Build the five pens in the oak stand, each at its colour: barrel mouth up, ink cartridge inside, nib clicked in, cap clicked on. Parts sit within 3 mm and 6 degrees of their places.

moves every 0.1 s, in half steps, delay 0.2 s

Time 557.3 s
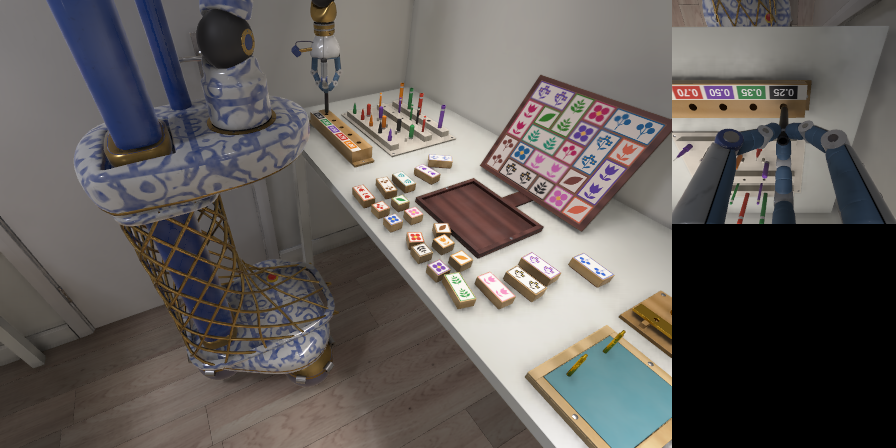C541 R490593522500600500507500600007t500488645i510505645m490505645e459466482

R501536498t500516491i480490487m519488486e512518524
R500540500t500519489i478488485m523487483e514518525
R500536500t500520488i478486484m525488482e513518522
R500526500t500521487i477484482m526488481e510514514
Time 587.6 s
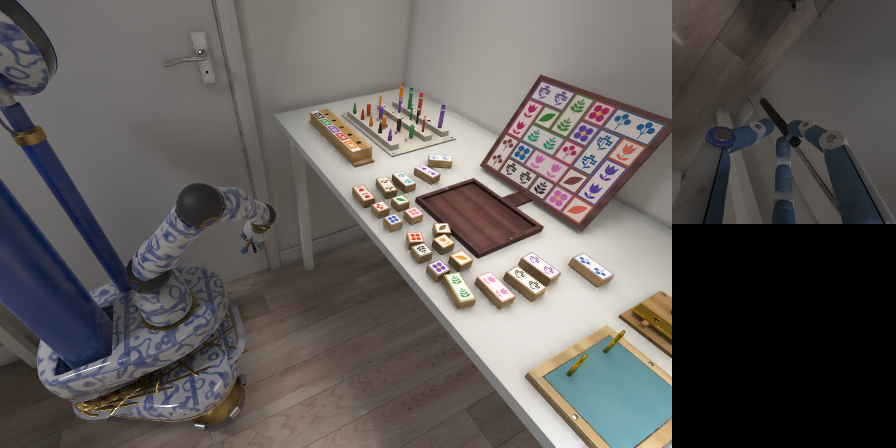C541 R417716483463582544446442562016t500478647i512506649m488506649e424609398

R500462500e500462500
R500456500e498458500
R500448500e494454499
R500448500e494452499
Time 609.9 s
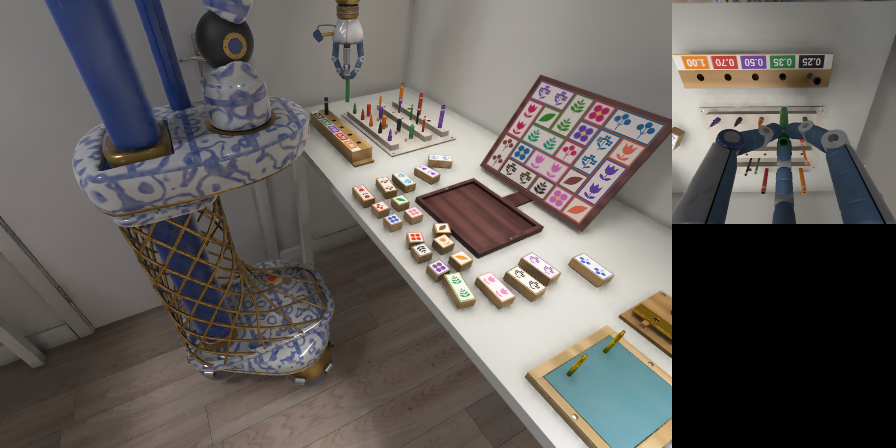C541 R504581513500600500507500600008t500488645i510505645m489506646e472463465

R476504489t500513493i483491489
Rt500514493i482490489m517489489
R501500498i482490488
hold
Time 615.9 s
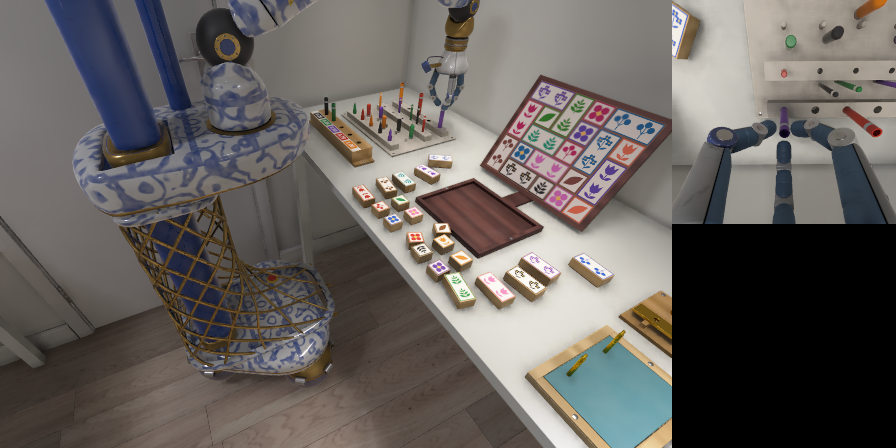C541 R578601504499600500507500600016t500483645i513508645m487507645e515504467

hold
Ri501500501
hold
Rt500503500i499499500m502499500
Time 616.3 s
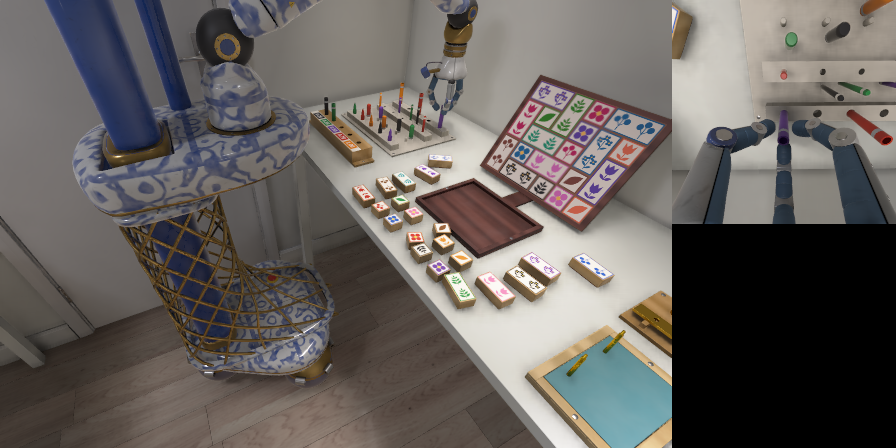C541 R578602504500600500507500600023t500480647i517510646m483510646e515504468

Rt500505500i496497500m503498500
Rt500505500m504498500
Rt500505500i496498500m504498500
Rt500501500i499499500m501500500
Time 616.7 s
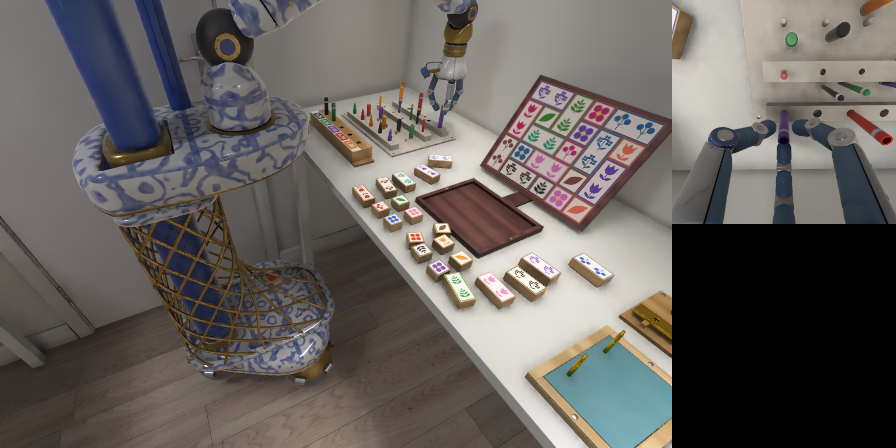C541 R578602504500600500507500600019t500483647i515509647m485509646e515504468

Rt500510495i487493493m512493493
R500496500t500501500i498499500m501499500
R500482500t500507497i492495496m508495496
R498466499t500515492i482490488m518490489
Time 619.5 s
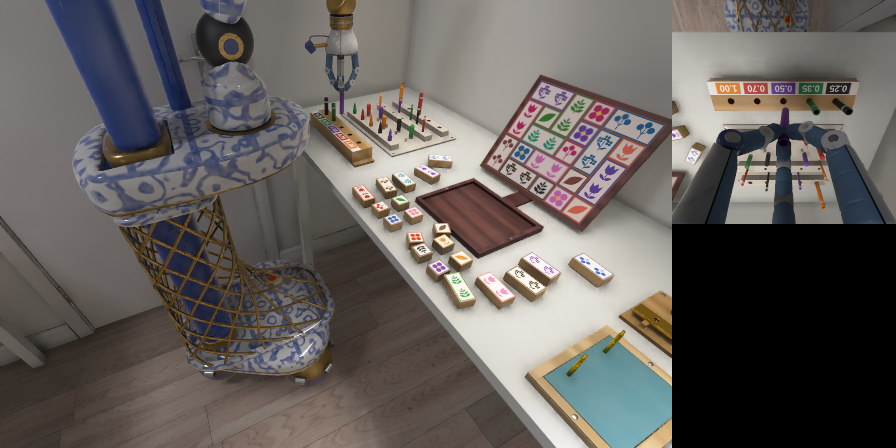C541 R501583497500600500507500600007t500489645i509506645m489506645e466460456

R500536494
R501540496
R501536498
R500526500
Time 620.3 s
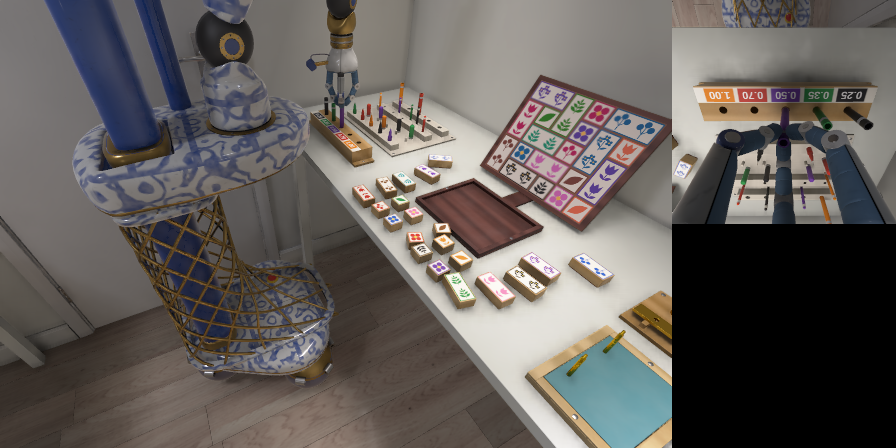C541 R501595496500600500507500600007t500489645i509506645m489506645e474463461

R499534504
R499530502
R500520500
R500510500
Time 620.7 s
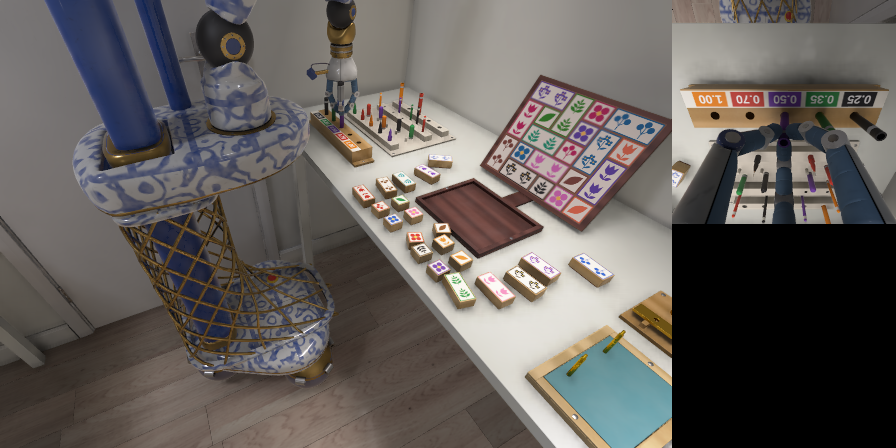C541 R501601496500600500507500600007t500489645i510506645m490506645e479467465

hold
hold
hold
R500502500t500508496i491494495m511495494
Rt500501500i499500500m501500500
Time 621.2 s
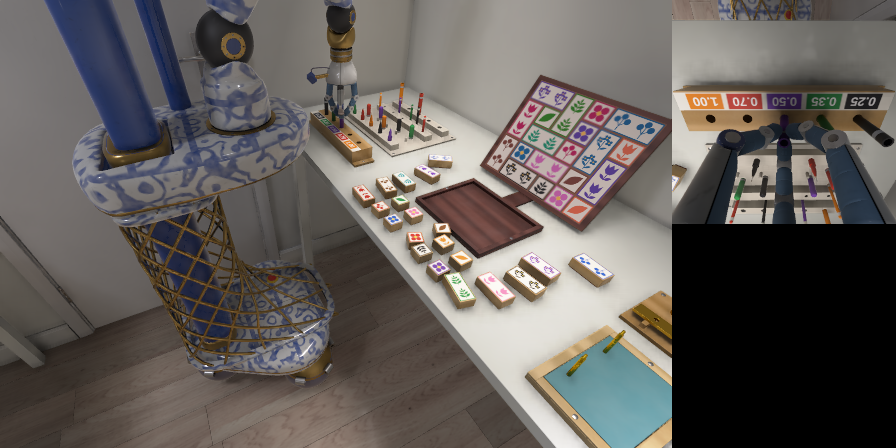C541 R501602496500600500507500600007t500489645i510505645m490506645e479467466

Rt500499500i501500500m499500500
Rt500498500i501500500m499501500
Rt500498499i502500499m499501499
R500496500t500497500i502501500m498501500
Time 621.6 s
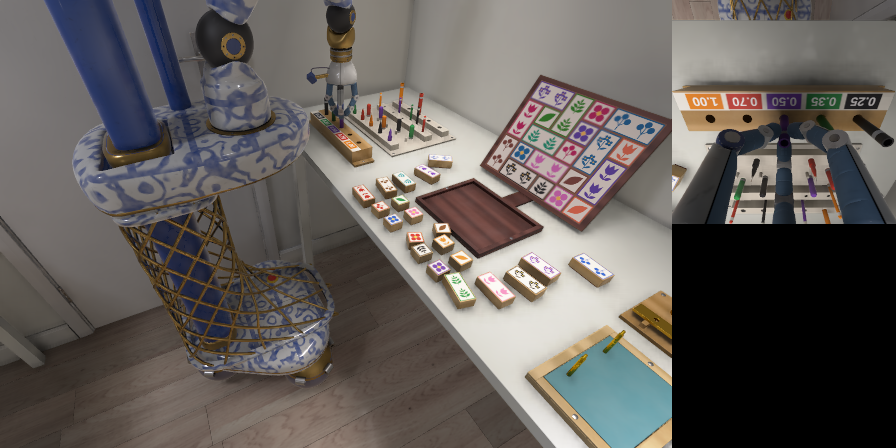C541 R501602496500600500507500600011t500487646i511506646m488507645e479467466

R500484500t500492500i506504500m493504500
R502470501t500493501i506504501m494503501
R513464505m495502501
R529466513t500498501i503502501
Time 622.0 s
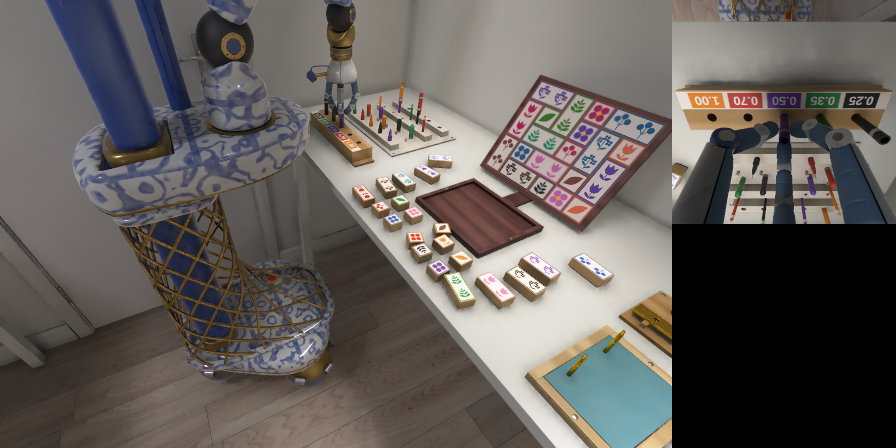C541 R501599496500600500507500600022t500481646i516509645m483510645e478466464

R552474525m499501501
R574480536
R589486543t500499500
R594488545
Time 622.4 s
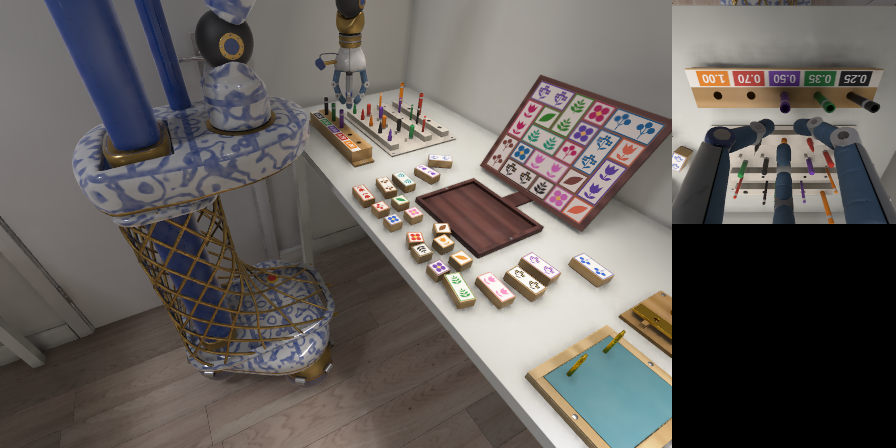C541 R511593501500600500507500600027t500479647i519511646m481511646e480466463

R595492548
R595494548
R596498546
R596500546
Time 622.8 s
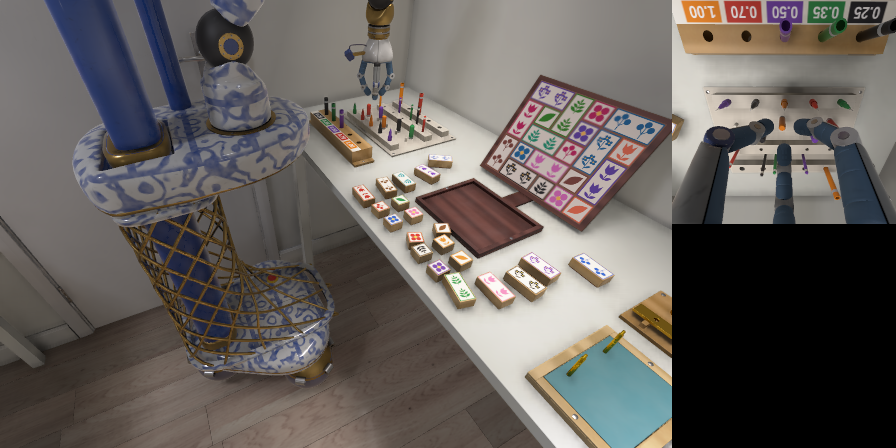C541 R531592511499600500506500600028t500478646i519511646m481511646e490475467

R596500546
R596502546
R591506544
R581510540
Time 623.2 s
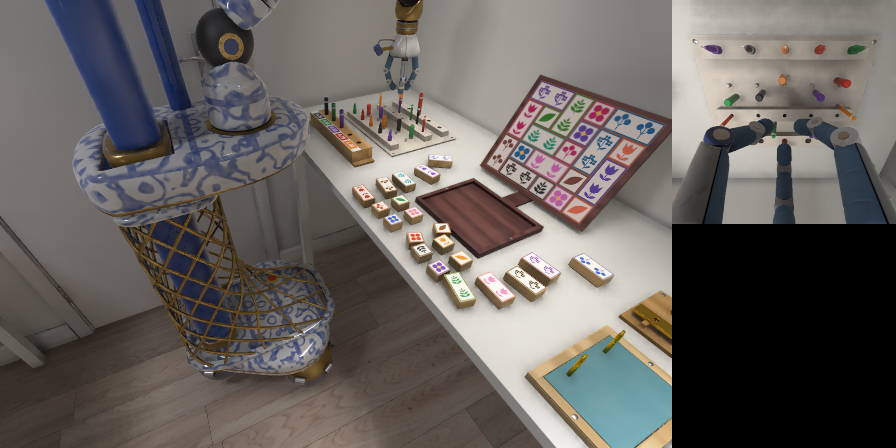C541 R551592521499600499507501600028t500478646i519511646m481511646e501487473

R561512531
R541512521
R521508512
hold
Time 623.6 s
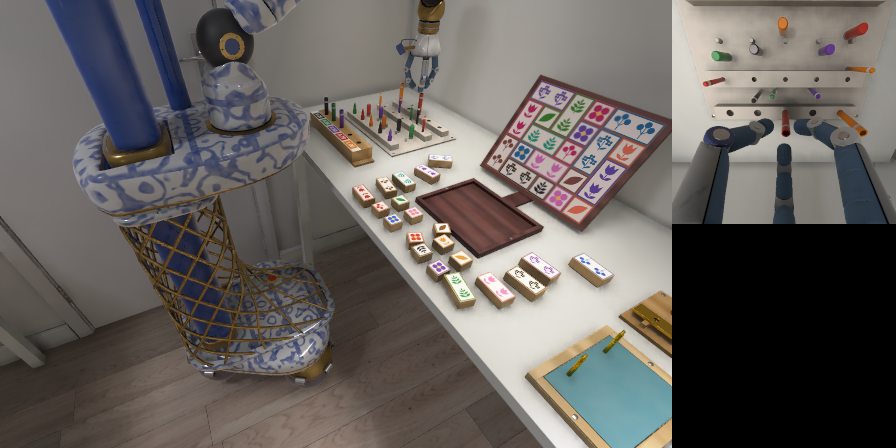C541 R565594528499600500506500600028t500478646i519511646m481511646e508501479

hold
hold
R501508503t500503499i497498499m503498499
R501518503t500513494i484491492m516491492
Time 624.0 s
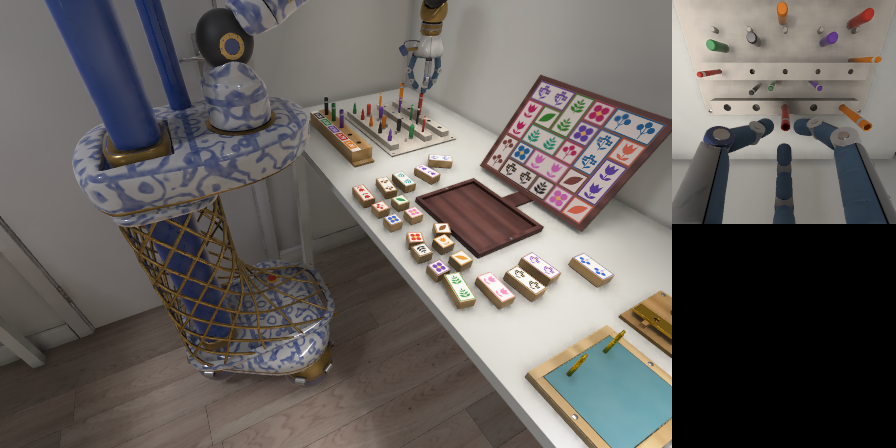C541 R566594528500600500506500600028t500478646i519511646m481511646e509502479

R501528503t500503499i496498499m504497499
R499532502t500512495i485491492m515491492
R500528500t500494503i508504504m492504504
R500520500t500495503i508504504
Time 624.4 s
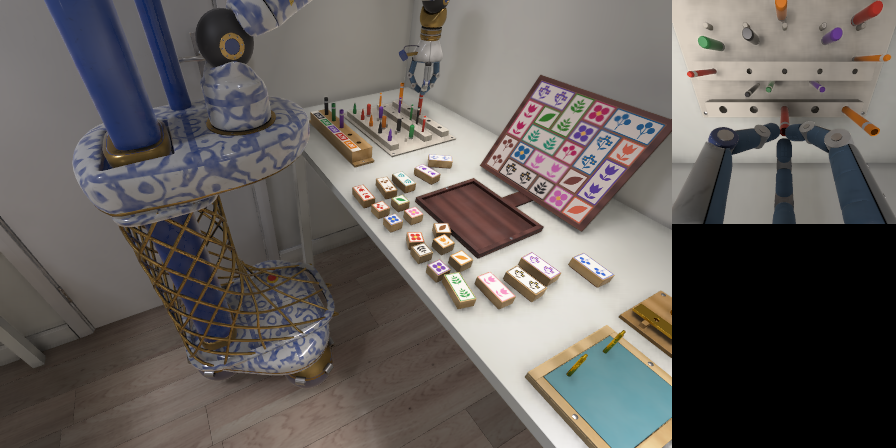C541 R566599529500600500506500600009t500485644i510506643m490506643e510505480

Rt500493503i510506505m490506505
Rt500497502i505503503m495503503
Ri501501501m498501501
hold
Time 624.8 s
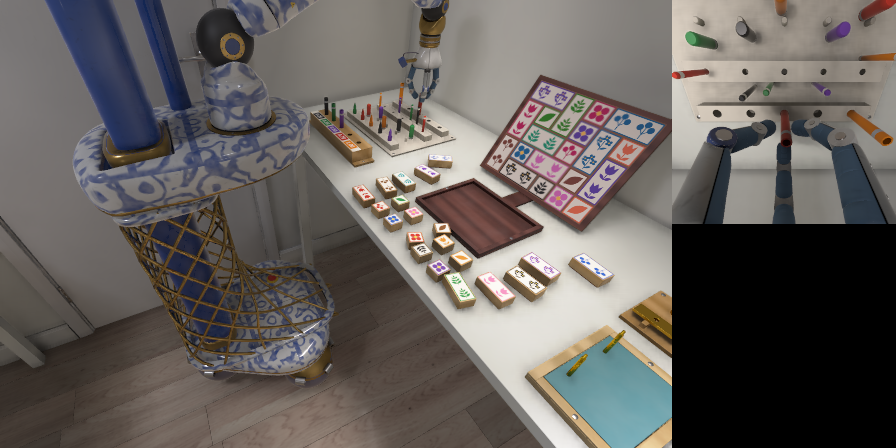C541 R566602529500600500506500600025t500480647i518510647m482510647e510506480

R500500500m501499499
Rt500506499i495497499m505497499
Ri494497500m505497500
Rt500506499i495497499
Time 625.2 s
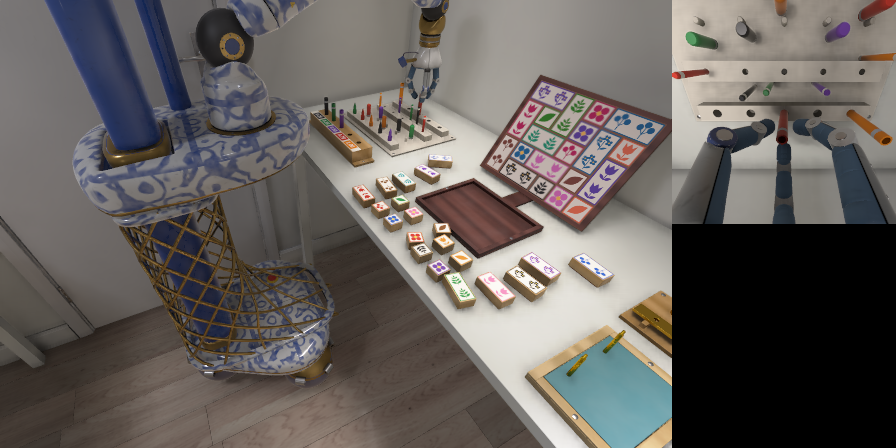C541 R566602529500600500506500600023t500480647i517510647m483510647e510506480

Rt500502499m502499499
Rt500513494i483490490m516491490
Rt500501500i497498499m503498499
Rt500511494i485491490m516491491
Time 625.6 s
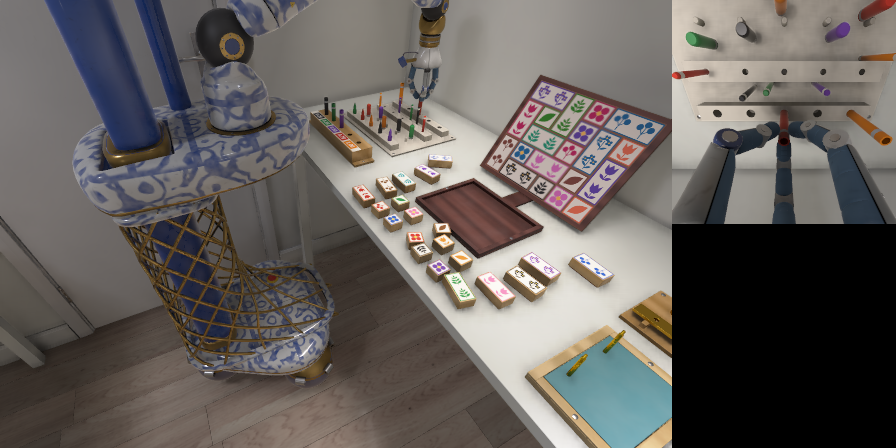C541 R566602529500600500506500600010t500487645i511506646m488507645e510506480

Rt500521487i474485479m527484479
R500494500t500525483i470483474m531482474
R500478500t500522485i472485477m528484477
R499456497t500522486i472486478m526484478
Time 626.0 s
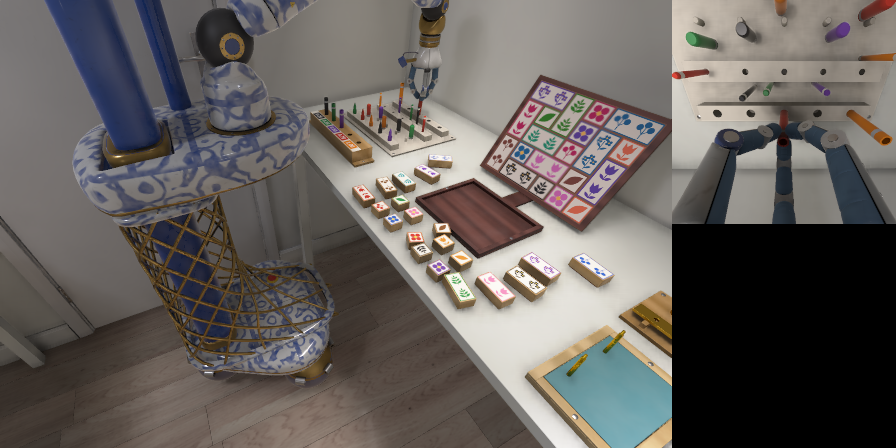C541 R566602529500600500506500600006t500488645i510504645m491506645e510506480

R492430493
R478416484t500522486i470485476m527482477
R455416466
R435430451
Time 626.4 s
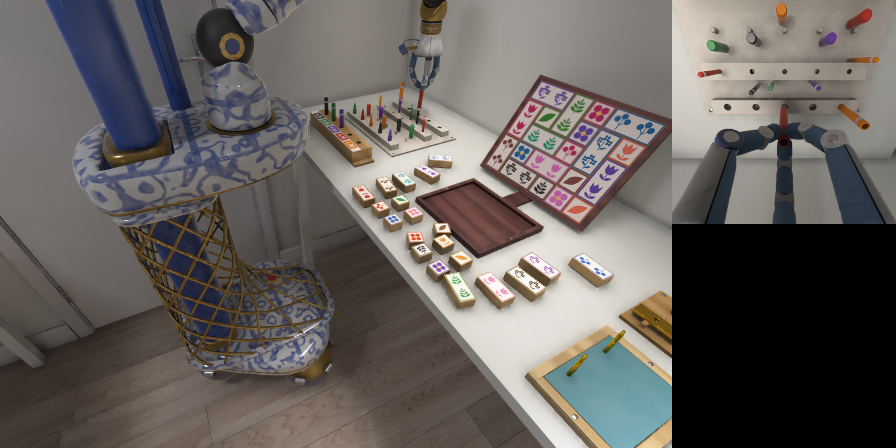C541 R565591528500600500506500600006t500489644i510505645m491506645e508501479

R421450442
R413470436
R408486430
R406496430
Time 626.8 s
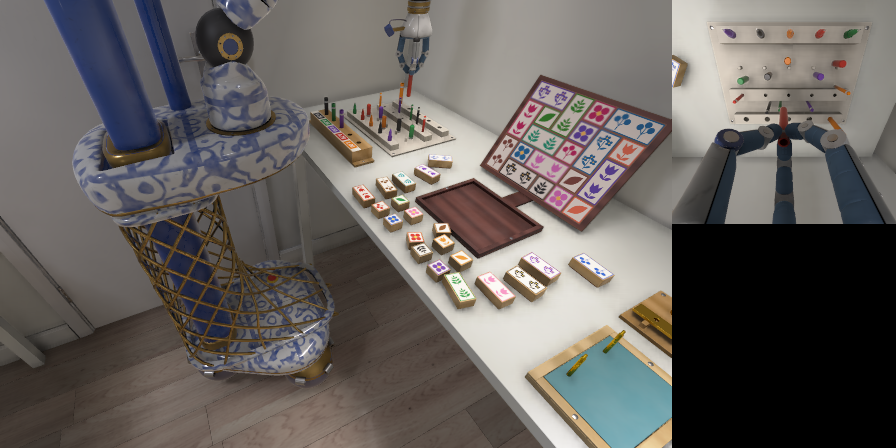C541 R551579518501600500507499600006t500489644i510505645m491506645e498482470

R408504430
R408510430
R408516430
R409518433
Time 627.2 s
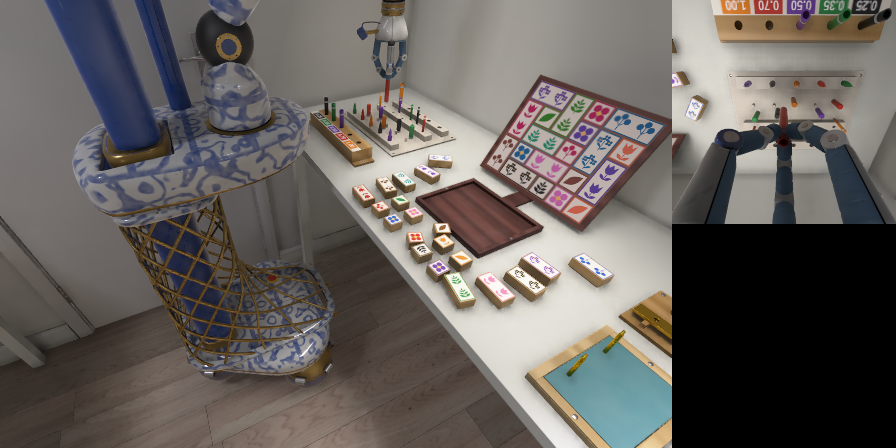C541 R530578501501600501507499600006t500489644i510505645m491506645e481466458

R414520437
R425518443
R444514456i471486477m527482477
R465508474
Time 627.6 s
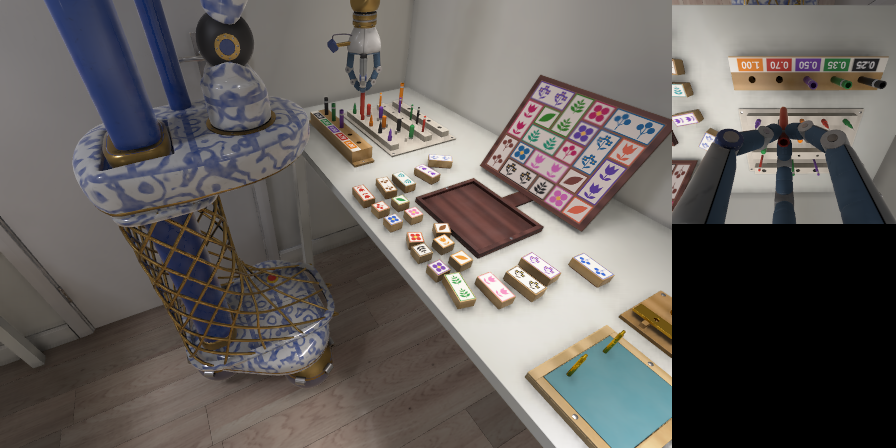C541 R512582488501600500507499600006t500489644i510505645m491506645e469460453

R483504488
hold
hold
hold
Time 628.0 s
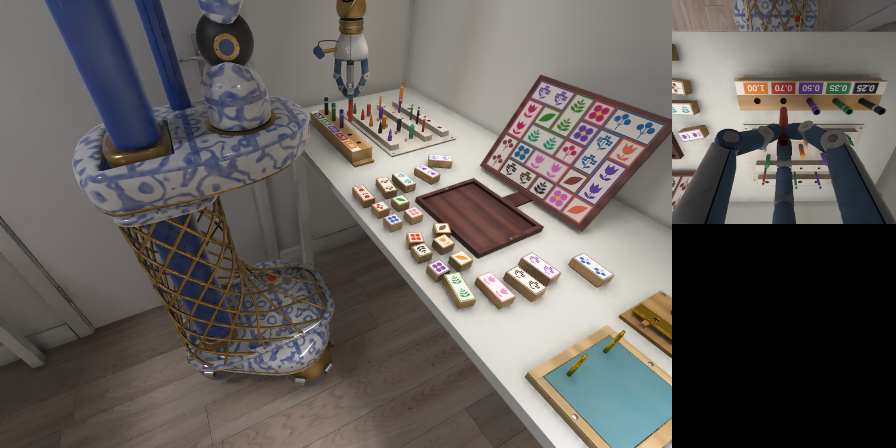C541 R507583484500600500507500600006t500489644i509505645m491506645e466459451

R500514500
R498530499
R500540500
R500540500m527481477
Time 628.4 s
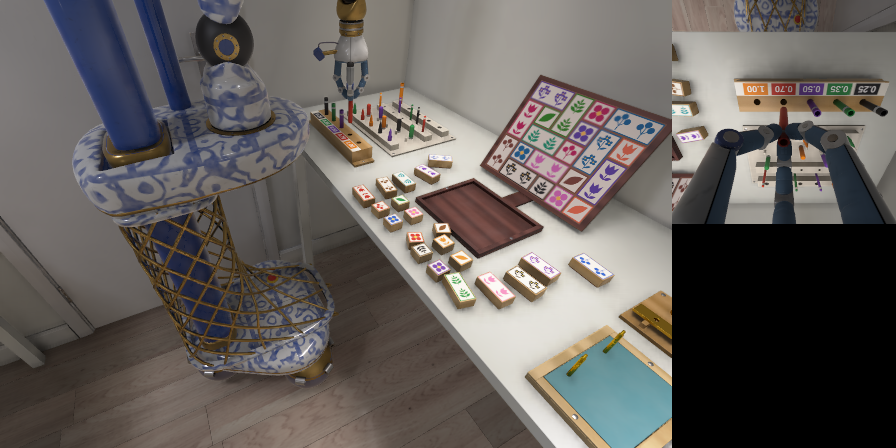C541 R507585484500600500507500600006t500489644i509505645m491506645e467459452

R500532500
R500522500
R500516500
R500516500
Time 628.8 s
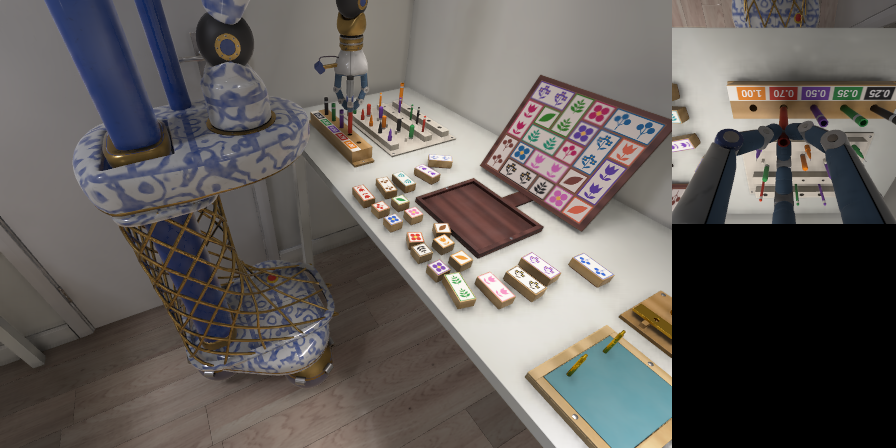C541 R507593484500600500507500600006t500489644i509505645m490505645e475462455

R500524500
R500532500
R499534497
R499526497
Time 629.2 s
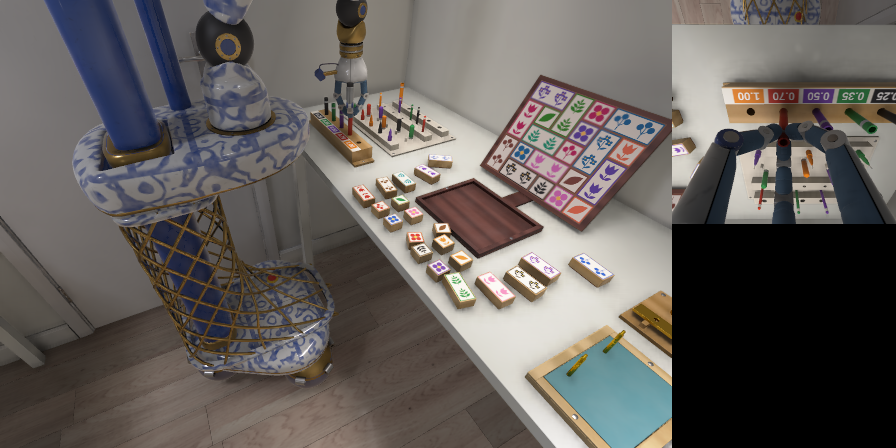C541 R507597484500600500507500600006t500489644i509505645m490505645e477464456

R500514500
hold
R500500500
hold
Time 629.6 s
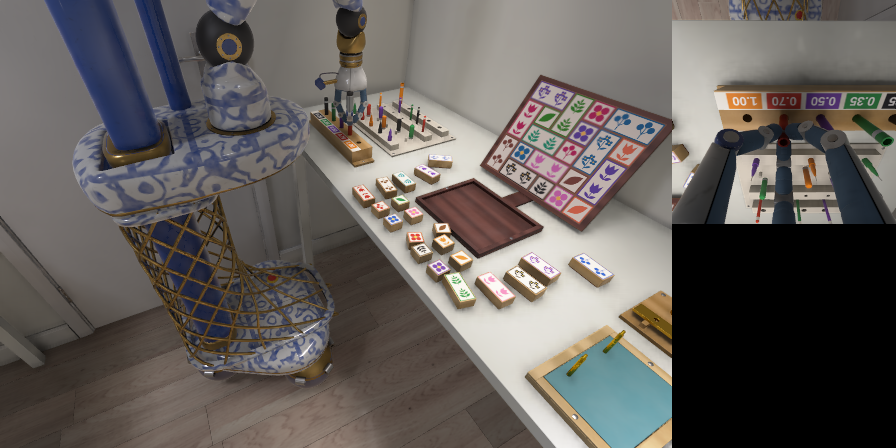C541 R507602484500600500507500600006t500489644i509505645m490505645e481466459

Rt500517490i477489484m521485483
R500502500t500506497i492496496m508495496
Rt500499500i501500500m499500500
Rt500499500i501501500m499501500
Rt500498500i501501500m499501500
R500500500t500498500i501501500m498501500
R500496500t500494500i505503500m495503500
R500484500t500493501i507505501m493503501
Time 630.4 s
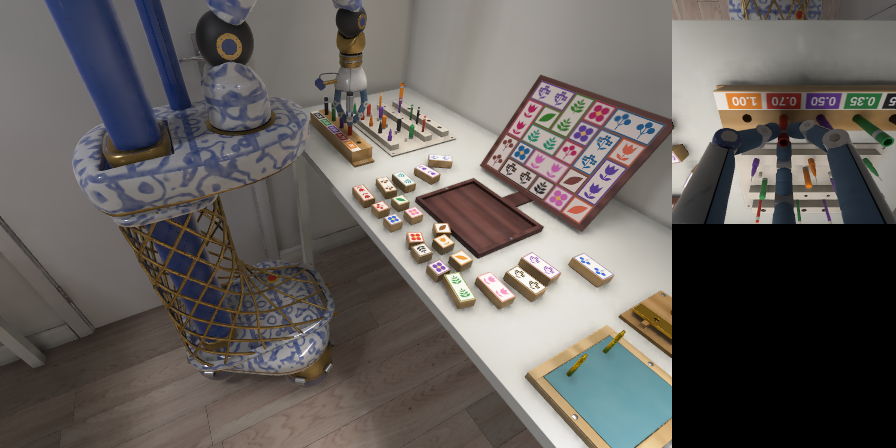C541 R507602484500600500507500600011t500486645i512506645m488507645e481466459

R501470503i506504501
R507462511t500497501m497502501
R516464525
R533468548t500499501
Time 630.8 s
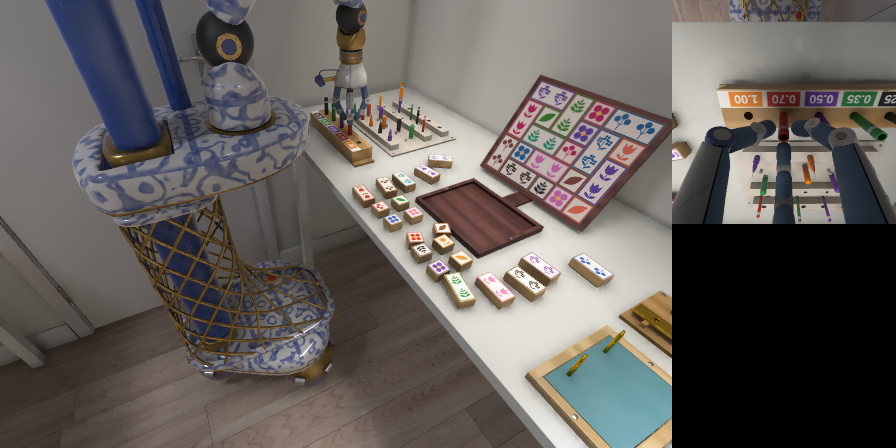C541 R507598485500600500507500600025t500479646i518510646m482510646e478464457

R547474568m499501500
R555480582
R560484588
R560486588
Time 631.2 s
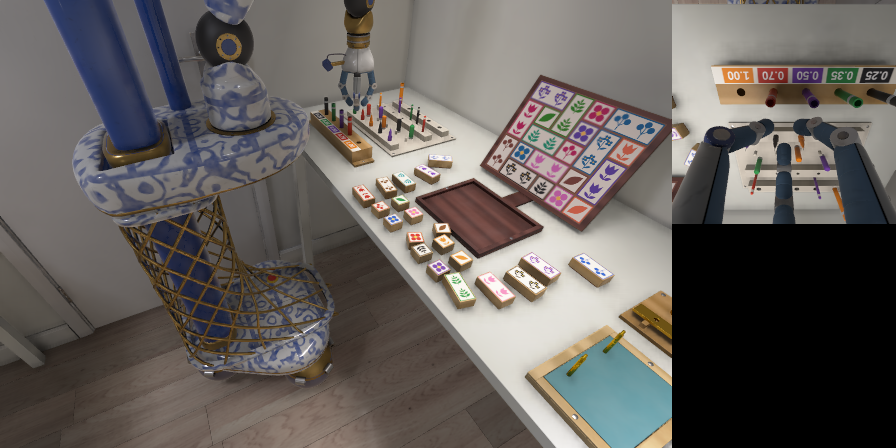C541 R515592496500600500507500600027t500478647i518510646m482511646e481466461

R560488588
R560492588
R561496588
R560498588
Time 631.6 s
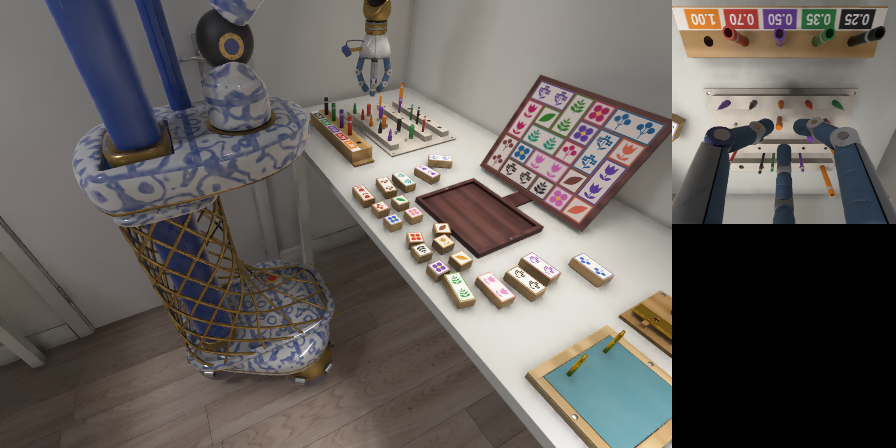C541 R527589514499600499507501600027t500478647i518510646m481511646e489474470

R560500588
R560504588
R560508588
R557512583
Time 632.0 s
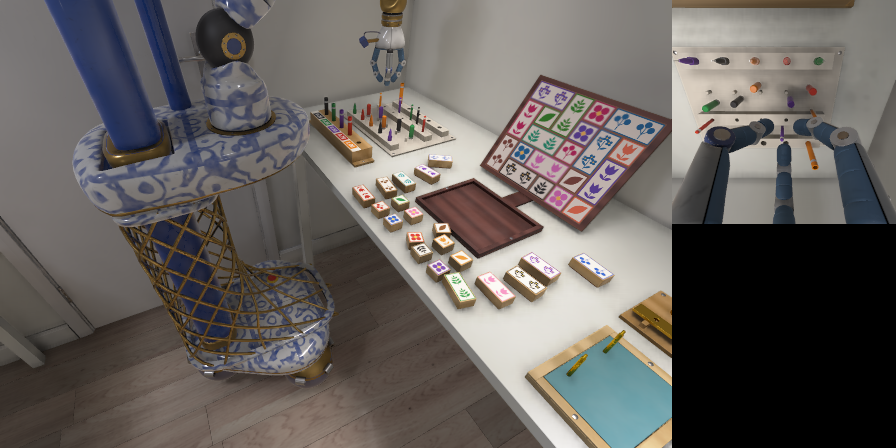C541 R540589533499600499506501600027t500478647i518510646m481511646e497488481

R552518574
R538522554
R524522534
R512514515
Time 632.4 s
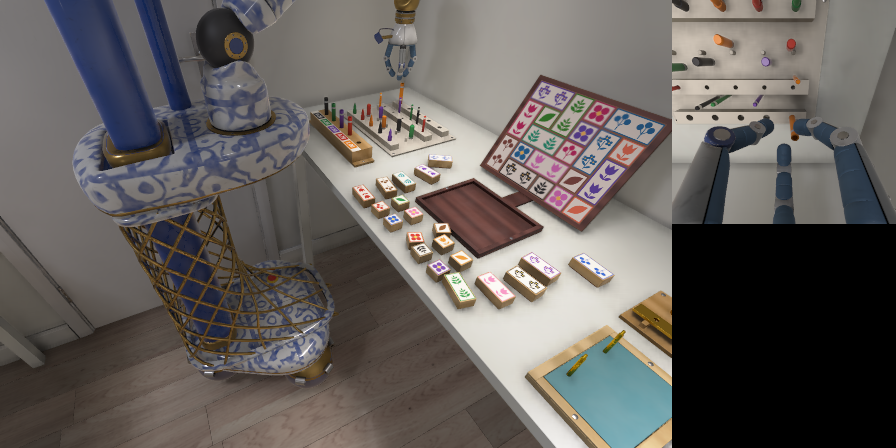C541 R551592550499600499506501600027t500478647i518510646m481511646e502506492

R504506506
hold
hold
R501508503t500502500i499500500m502499500
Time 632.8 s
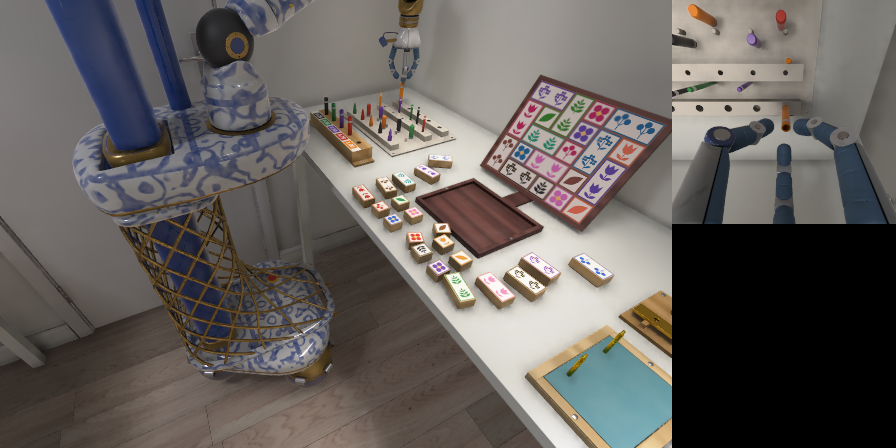C541 R554594553500600500506500600027t500478647i518510646m481511646e503510493

R503518503t500507497i493496497m507496497
R503530503t500502500i499500500m501499500
R501532503t500507497i492495496m508495496
R500528500t500497502i503501502m498501502
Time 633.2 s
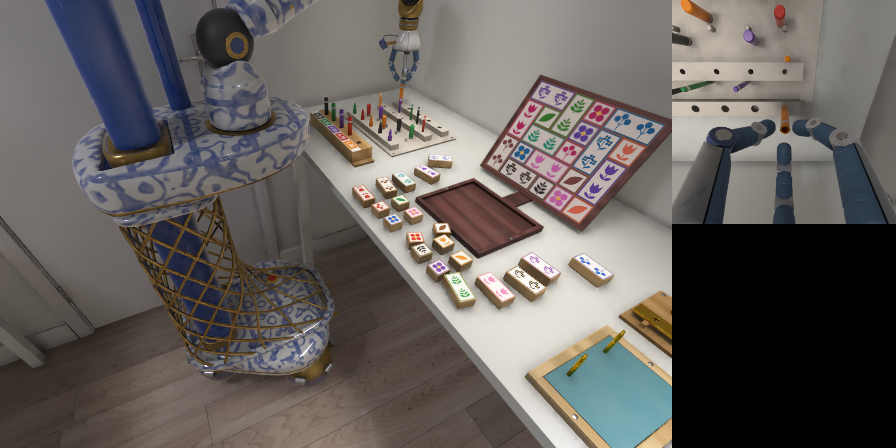C541 R554598553500600500506500600019t500483645i515509645m485509645e503513494

R500518500t500498501
R500508500
R500502500
Rt500499500
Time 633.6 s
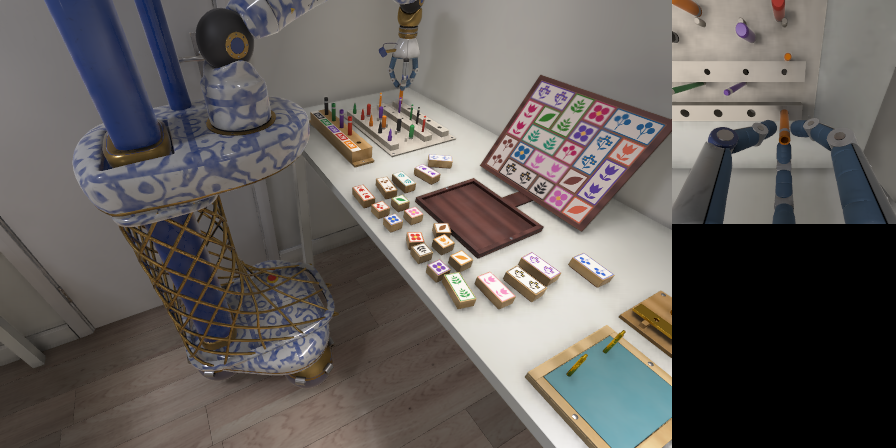C541 R554602553500600500506500600021t500481646i516509646m484509646e504515495

hold
Rt500503500i497499500m503498500
Rt500505500i495498500m505497500
hold
Rt500501499i499499499m502499499
Rt500510495i487492492m513492492
